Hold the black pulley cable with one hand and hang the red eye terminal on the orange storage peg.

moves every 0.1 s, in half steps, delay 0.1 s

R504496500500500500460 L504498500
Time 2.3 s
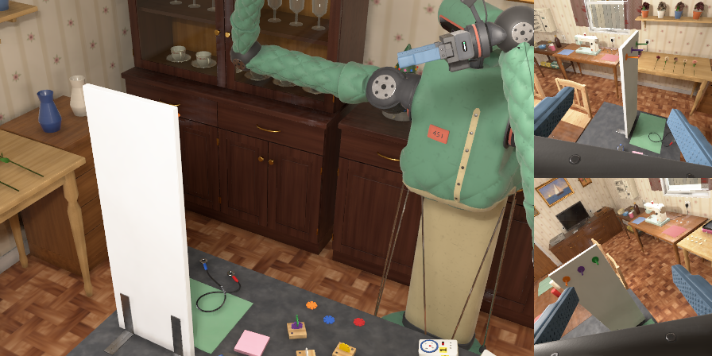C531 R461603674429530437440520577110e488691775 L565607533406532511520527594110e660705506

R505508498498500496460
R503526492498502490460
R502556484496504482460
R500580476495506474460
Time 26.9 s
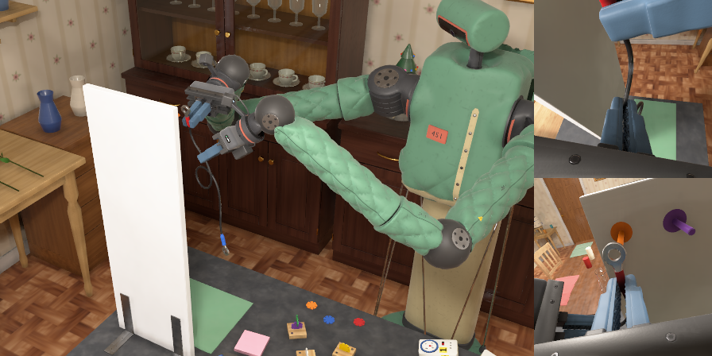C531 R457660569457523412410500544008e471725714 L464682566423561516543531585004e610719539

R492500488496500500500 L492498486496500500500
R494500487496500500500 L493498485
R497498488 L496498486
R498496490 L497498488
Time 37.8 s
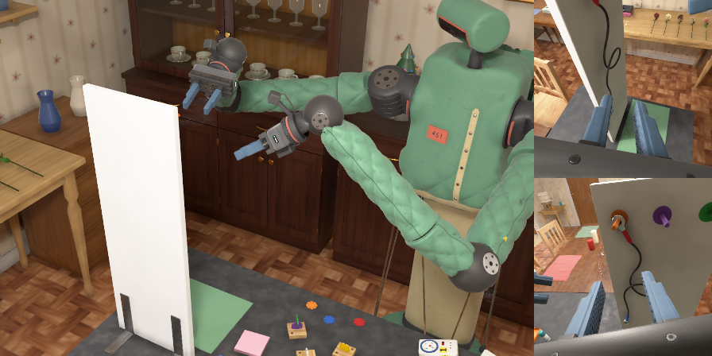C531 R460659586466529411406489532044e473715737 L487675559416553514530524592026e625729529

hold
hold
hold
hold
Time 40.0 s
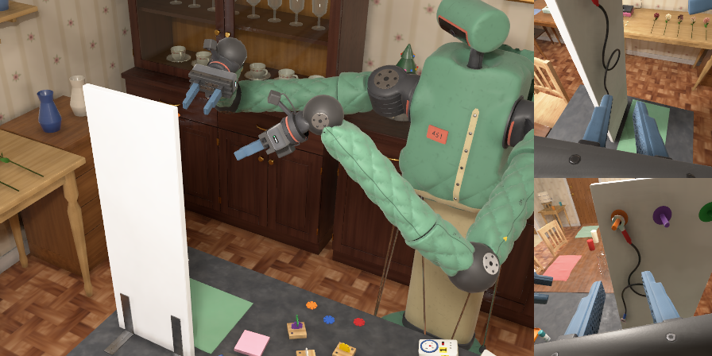C531 R460659586466529411406489532044e473715737 L487675559416553514530524592026e625729529

done
